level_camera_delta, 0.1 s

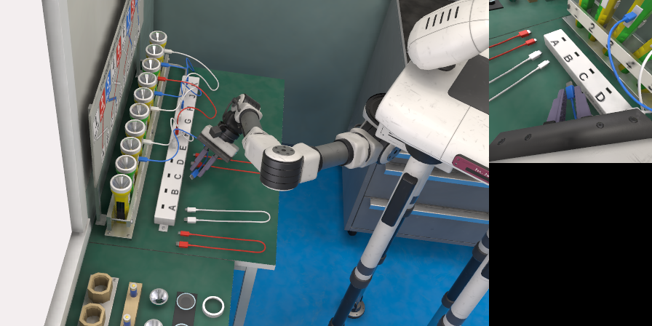R 39 1454 1235, -53 71 -46, -82 -29 49, 17. Base. Camera 2285, 9 75 66, 99 -12 0

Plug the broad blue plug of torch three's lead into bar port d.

R496481503513494506483 B500500500
